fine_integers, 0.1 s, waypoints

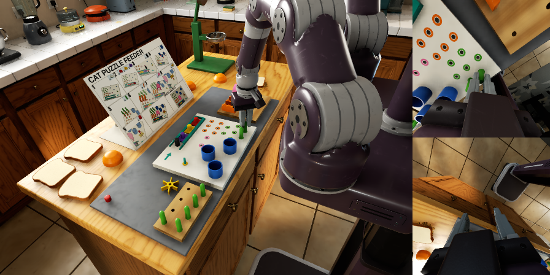R 171 -417 133, 0 1 -100, -63 77 1, 58. L 336 -168 67, 0 -1 -100, -77 -64 0, 13. Base. Camera 56 564 640, 41 -66 -63, -87 -48 -6
17063,-41686,13335,10585,-29568,-187,5758,33561,-16835,6741,28409,-13298,52,1300,0,0,0

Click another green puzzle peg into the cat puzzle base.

17047,-41600,13428,10630,-29448,-13,5758,33578,-16781,6789,28554,-13194,107,0,10,19,1
